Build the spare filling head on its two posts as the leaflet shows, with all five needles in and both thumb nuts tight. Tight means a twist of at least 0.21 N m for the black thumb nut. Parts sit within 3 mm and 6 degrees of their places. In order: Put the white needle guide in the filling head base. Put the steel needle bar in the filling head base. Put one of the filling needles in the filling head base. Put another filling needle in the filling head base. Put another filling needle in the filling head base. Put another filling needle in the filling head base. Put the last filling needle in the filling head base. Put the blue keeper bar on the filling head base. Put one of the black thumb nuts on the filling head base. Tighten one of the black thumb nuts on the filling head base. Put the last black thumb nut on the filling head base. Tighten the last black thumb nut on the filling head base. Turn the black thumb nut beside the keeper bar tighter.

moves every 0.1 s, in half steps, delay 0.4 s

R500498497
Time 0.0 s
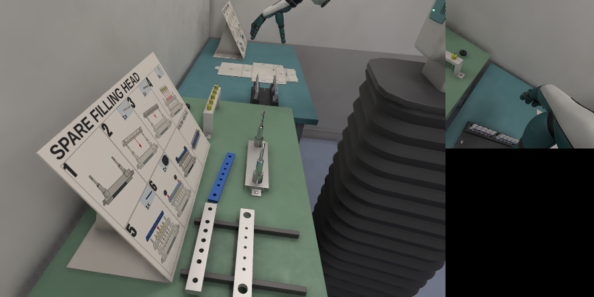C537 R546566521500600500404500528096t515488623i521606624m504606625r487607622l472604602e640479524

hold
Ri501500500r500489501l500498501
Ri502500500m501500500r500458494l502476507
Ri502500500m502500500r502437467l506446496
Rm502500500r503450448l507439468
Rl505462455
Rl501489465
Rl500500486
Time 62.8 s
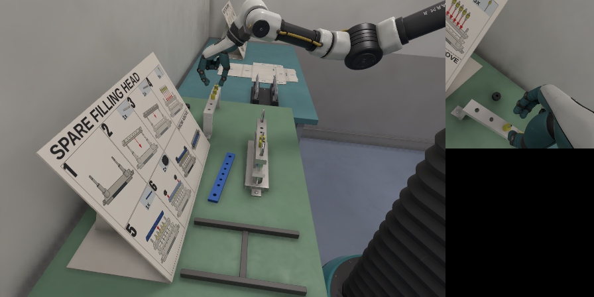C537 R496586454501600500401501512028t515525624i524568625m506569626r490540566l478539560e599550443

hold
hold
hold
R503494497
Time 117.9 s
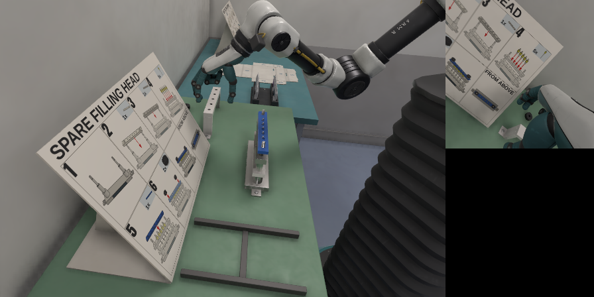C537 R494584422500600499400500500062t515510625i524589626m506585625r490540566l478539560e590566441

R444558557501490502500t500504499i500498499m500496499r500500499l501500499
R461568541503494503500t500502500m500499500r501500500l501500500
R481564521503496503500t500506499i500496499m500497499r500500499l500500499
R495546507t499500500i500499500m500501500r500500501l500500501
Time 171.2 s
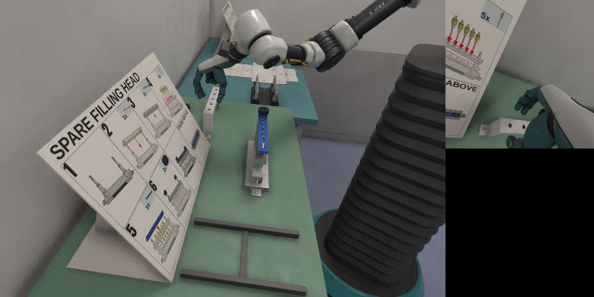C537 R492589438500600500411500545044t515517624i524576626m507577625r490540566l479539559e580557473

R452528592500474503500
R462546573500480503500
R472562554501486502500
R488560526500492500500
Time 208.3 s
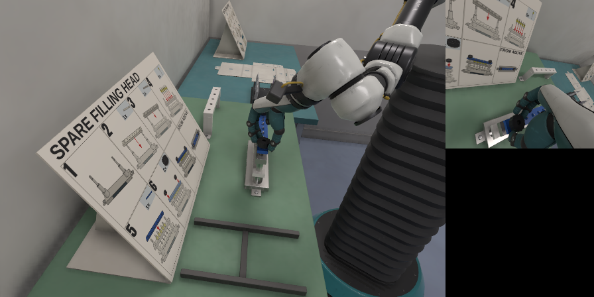C537 R527587375501600500431501572031t513523625i524569625m506569625r490542556l478542551e603556412

R503496500497380500500t501501500l500500503
R502496499497380500500l500500503
R502496499497380500500r500500502l500500502
R503496500497380500500r500500502
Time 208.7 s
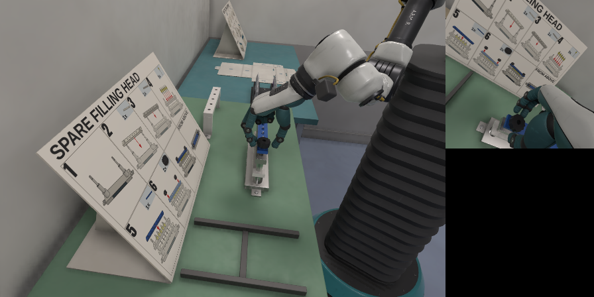C537 R527587375501600500400501503033t514522625i524570626m506570625r490541559l478541554e606568427

R504496502497382500500
R503496500496380498500l501500501
R503496500497382497500
R501494502497384497500
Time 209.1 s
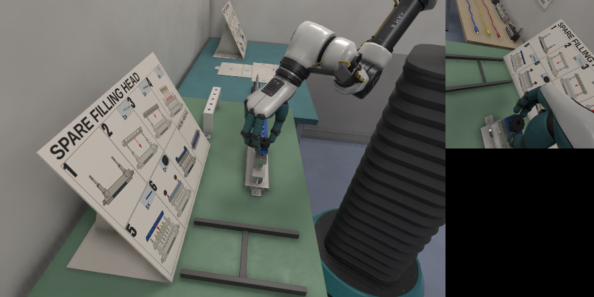C537 R527587375501600501430501429032t515523625i524570626m507570625r490540565l478540558e596568443

R503494500497394497500l500499501
R503494500499406498500
R503494500497416500500
R504494502497440500500
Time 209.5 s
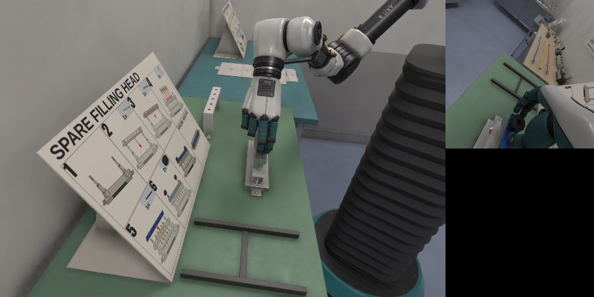C537 R527587375501600501504501400032t515523625i524570626m507570625r490540566l479540559e583558444

R504494502499470498500
hold
hold
R504494502501500502500
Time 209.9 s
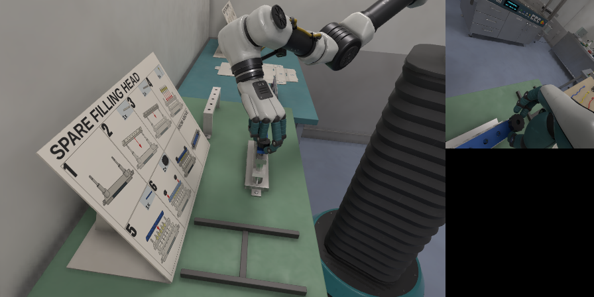C537 R527587375501600500562499421032t515523625i524570626m507570625r490540566l479539560e576543431

hold
hold
Rt500506500i500494500m500495500
R503498500500502500500
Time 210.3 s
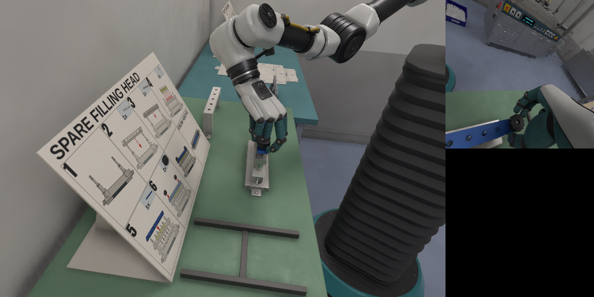C537 R527587375502600500568499426032t515523625i524570626m507570625r490540566l479539560e576542430

R503498500500504500500t500506500i500494500m500495500
Rt500501499m500495500
R504496499498504501500t500506498i499497499m500498499
Rt501512497i499495498m500496498r500501498l500501498
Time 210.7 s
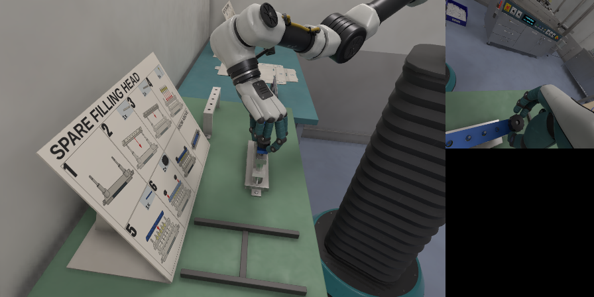C537 R527586375501600500568499426027t515525625i524567626m507568625r490540566l479539560e576542429

R503496500500504500500t502518496i499493498m499495498r500500497l501500497
R503496500500508500500m499494498r500500497l501500497
R503496500500534500500r500500497l501501497
R504498499500562500500i498492498r500500497l501500498
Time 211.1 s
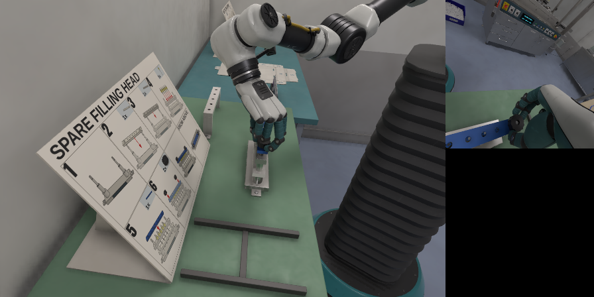C537 R527587375501600500566499425024t515526625i524565626m507565625r490540566l479539560e576543430

R504498499500584500500t501515496r500500497l500500498
R504498499502596499500r500500497l500500498
R504498499503608500500
R504498499501614502500r500501497l500501498
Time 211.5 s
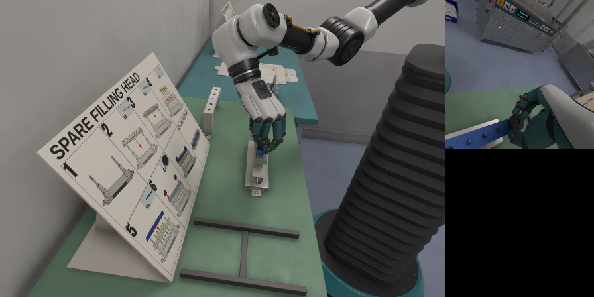C537 R527587375501600500554499416022t515528625i524565626m506564625r490540562l479540556e578549437

R503498497501616502500
R503498497500618500500
R503498497501618502500t504515496r499501499l500501499
R502498499503620500500
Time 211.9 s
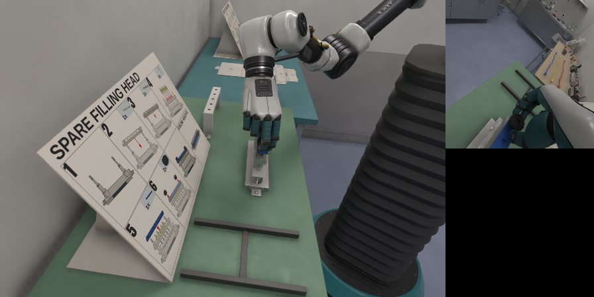C537 R527587375502600501489501401022t514528625i524565626m506564625r491540559l479540553e587563447

R502498499504620499500
R502498499504620499500r500501499
R503498497504618502500
R503498497504620502500
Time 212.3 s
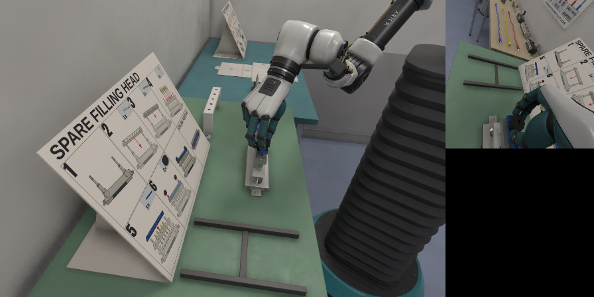C537 R527587375502600499421501438022t513528625i523564626m506565625r490541557l478541552e601570438

R503498497506618501500
R503498497504614499500
R503496500504606499500
R503496500503572500500
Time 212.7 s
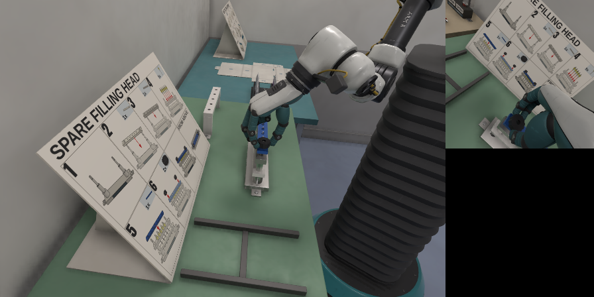C537 R527587375502600499401502515022t513528625i523564626m506565625r490542556l478542551e607565421

R503496500503534500500t506515496r500501500
hold
hold
Rt506512497i499494498m500495498
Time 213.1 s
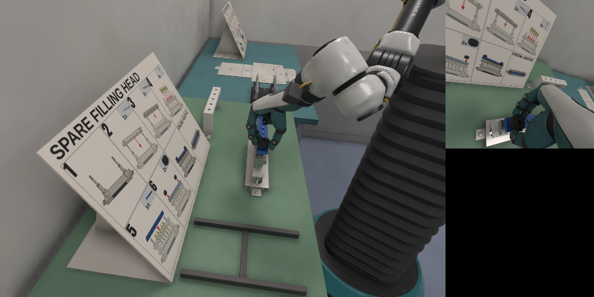C537 R527587375501600499437501578022t512528624i523564626m506565625r490542556l478542551e600551409

R504496499499498498500t502505499i500498499m500498499
R504496499499496498500t499499500i500501500m500501500
R503498500500490500500t499497500i500503500m500503500
R503498500500456500500t500495500i499504500m500505500
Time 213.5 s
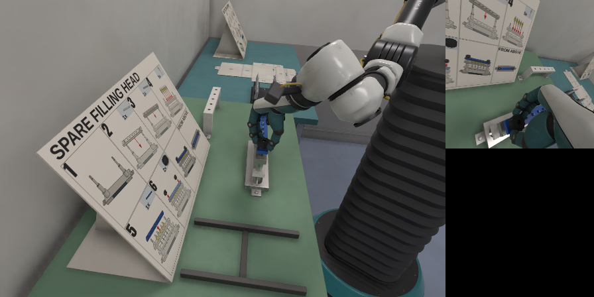C537 R527587375501600500443500582022t513528624i523564625m506565625r490543556l478542551e600549408

R504498499500420500500t502495500i500505500m500505500r500500503l500499503
R504496502498398501500t502498500i500503500r500498506
R503494503498392501500t502500500m501500500r500499503
R503496503498390501500r500497504l501498503
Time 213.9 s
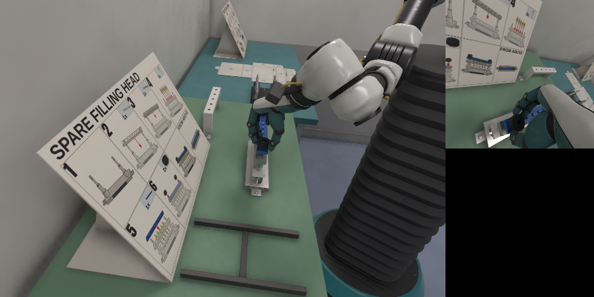C537 R527587375501600500438501579027t512525625i524567625m506568625r490543556l478542551e602553410

R501496502498390501500t501501500r500498504l501498503
R503498500498390501500l501499503
R503496500497390500500
R503496500497390500500r500501501l500500502
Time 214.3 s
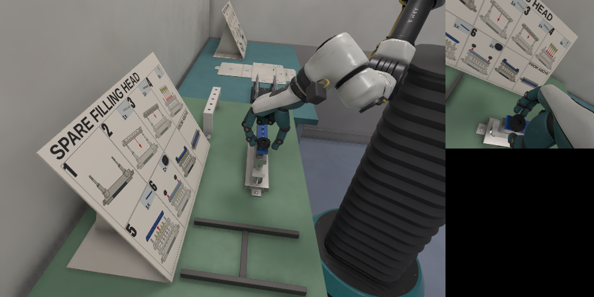C537 R527587375502600500402502521033t514522625i524571625m506571625r490541561l478540554e607566423

R503494500497392500500r500501501
R503496500497390500500
R503496500499390498500r500500501
R501496502499390498500
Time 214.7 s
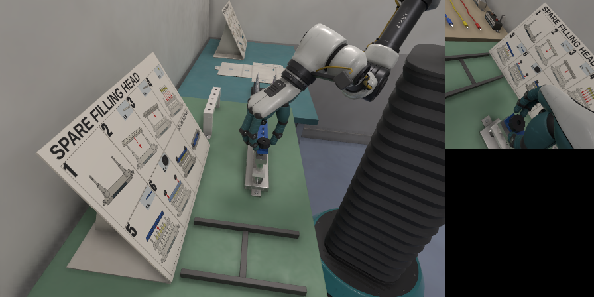C537 R527587375501600500414501449032t514523625i524571625m507571625r490539565l479539558e601570438

R501496502497392497500
R501496502497392497500
R503494500497398497500
R504494499496434498500
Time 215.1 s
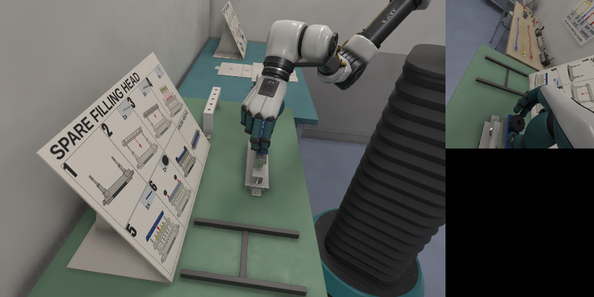C537 R527587375500600501473501404032t514523625i524571625m507571625r490540566l479539559e587563446

R504494499497470500500
R504496502500494500500
hold
R504496502
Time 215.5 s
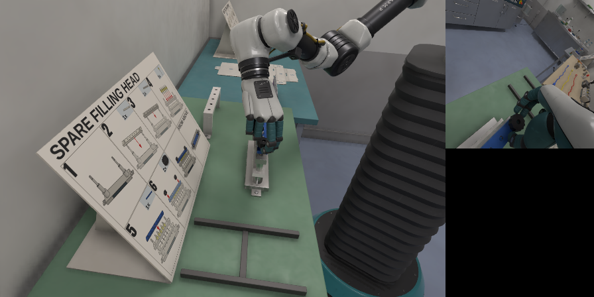C537 R527587375501600500542500409032t514523625i524571625m507571625r490540566l479539559e579550438

Rt501513500i500488500m500488500
R503496500500502500500
R503496500500504500500t500502500i500493500m500494500
Rt501512496i499498498m499499497r500500499
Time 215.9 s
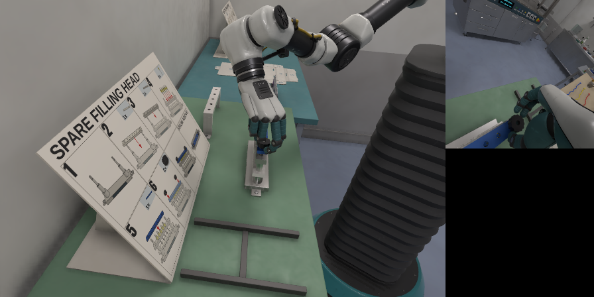C537 R527587375501600500547499412032t514523625i524571625m507571625r490540566l479539559e578550437

R503498503500504500500t503528489i498491495m499492494r500500497l500501498
Rt505540482i497485493m499485492l501500497
R506494501500504500500t505537483i497483493m499484492r500500497l501501497
Rt506537483i497480493m499481492r500500497l501501498
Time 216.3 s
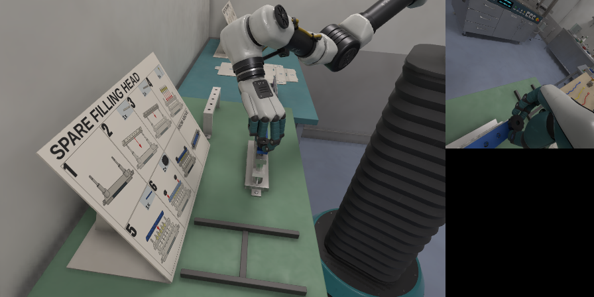C537 R527587375501600499546499411024t514525626i524564626m507564626r490540566l479539559e578550437

R504494499501520502500r500500497l500500498
R504494499501550502500r500500497l500500498
R504494499500576500500
R504496499500586500500r500501497l500501498
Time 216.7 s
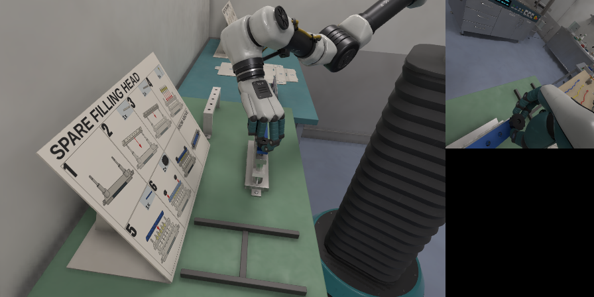C537 R527587376502600500544499410021t513530624i524565625m506565625r490540563l479539556e579551438

R503496500500586500500
R502496499501586502500
R502496499501584502500t510537482m500481491r499501498l500501498
R502496499501578502500
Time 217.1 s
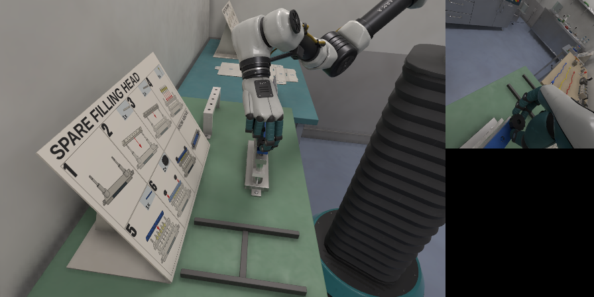C537 R527587376502600500509500400020t512529624i525564625m505565625r491540559l479540554e584560446

R503496500502572499500
R503494500502570499500t512538482r500502499
R503494500503554500500
R503494500501530502500t516537483
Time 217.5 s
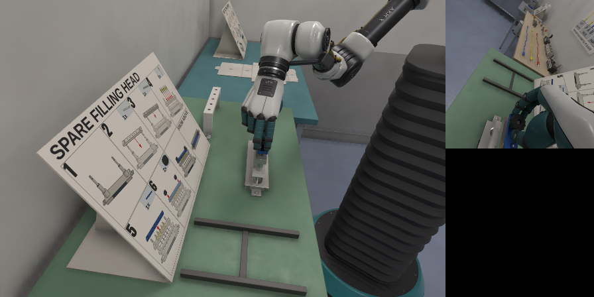C537 R527587375501600499454500411020t511529624i525563625m507565625r490541557l479541552e594567446

hold
Rt518538483m498480491
hold
hold
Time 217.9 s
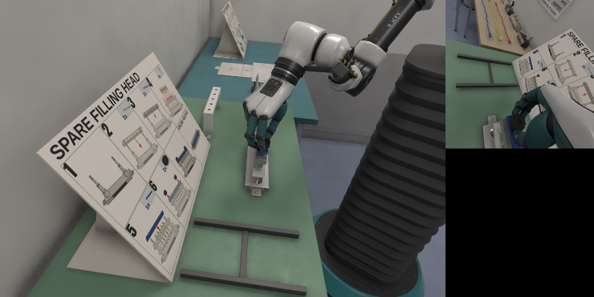C537 R527587375502600499422501437019t507530623i525563625m507565625r490543556l478541551e600570440

Rt518538482i495481493
hold
R502494499
hold
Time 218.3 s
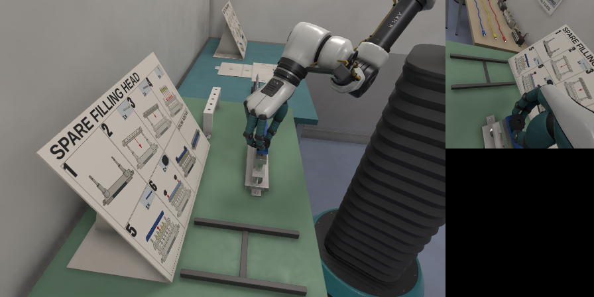C537 R527587376501600499421500438019t509530624i525563625m506565625r490543556l478541551e600570440

hold
hold
R501494502501522502500t508538481m500482491
R503494500503542500500
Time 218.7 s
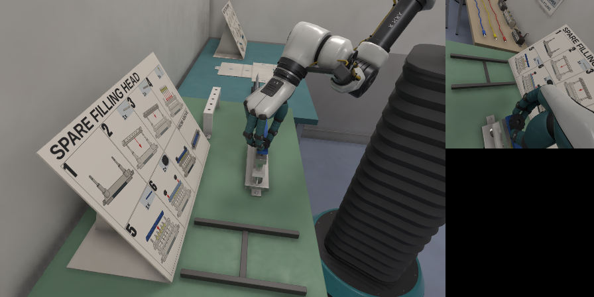C537 R527587375501600499421501438020t517529624i523564625m505564625r490543556l478541551e600570440

R503494500503554500500
R503494500500552500500
R501494502500536500500
hold
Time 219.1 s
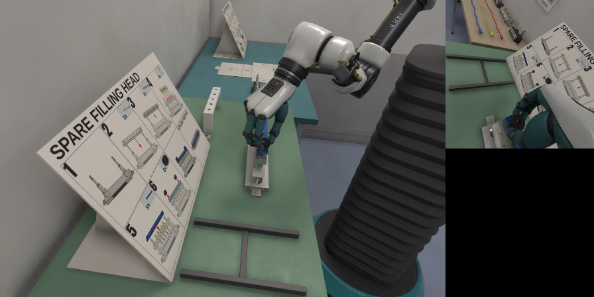C537 R527587375501600500414501448020t517529624i523564625m505564625r490543556l478541551e602570437

R503494503501504502500
hold
hold
R501494502500516500500
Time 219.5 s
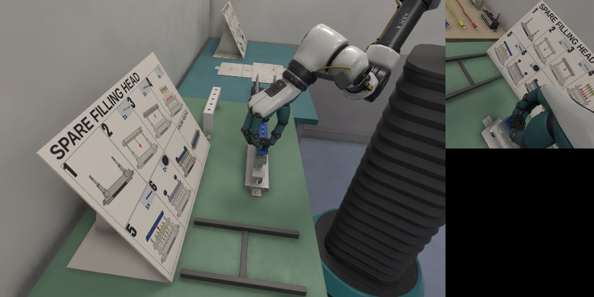C537 R527587375502600499405501470020t515529624i523563625m506565625r490543556l478541551e605569432

R501494502502528499500
R501494502502536499500
R503494503501536502500
R503494503501524502500
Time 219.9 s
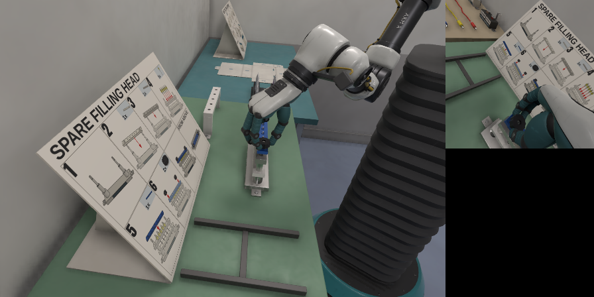C537 R527587375501600499404501473020t515529624i523563625m506565625r490543556l478541551e605570431

hold
hold
R501494504502516499500
R501494504502530499500
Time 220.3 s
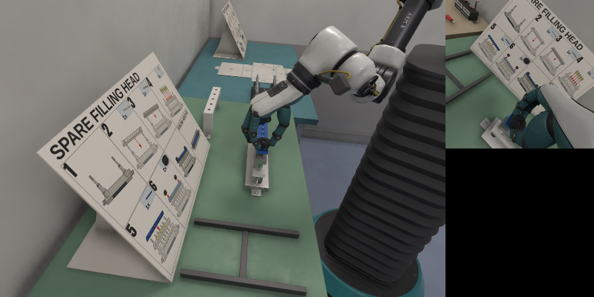C537 R527587375501600499400501493020t512529624i523563625m506566625r490543556l478541551e607568427

R501494504500538500500
R502494506501536502500
R502494506503524500500
Rt516539482i497483493m499480490
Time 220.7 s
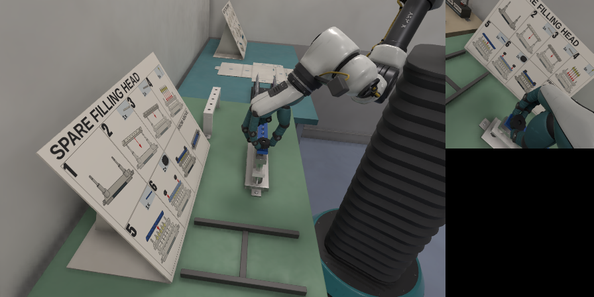C537 R527587375502600499400502502020t512529624i523563625m506566625r490543556l478541551e607567425

R502494506502506499500
hold
hold
R502494506500516500500
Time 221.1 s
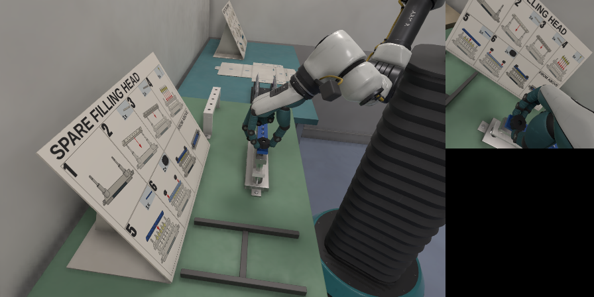C537 R527587375501600500402501517020t511529624i524562625m506566625r490543556l478541551e607565422

R502494506500530500500
R502494506503538500500t518539482
R504494505503536500500
R504494505502526499500
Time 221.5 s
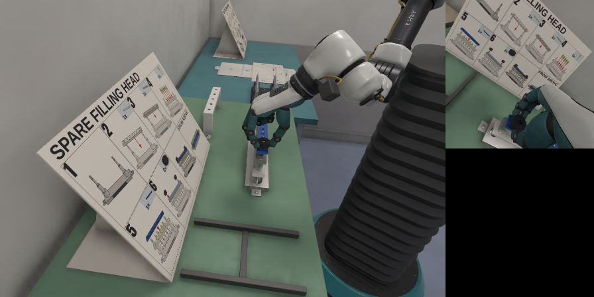C537 R527587375501600499402501521020t511529624i524562625m505565625r490543556l478541551e607565422

R504494507
Rt494527486i498486494m500481492
Rt490511495i499486495m500483493
Ri499486495
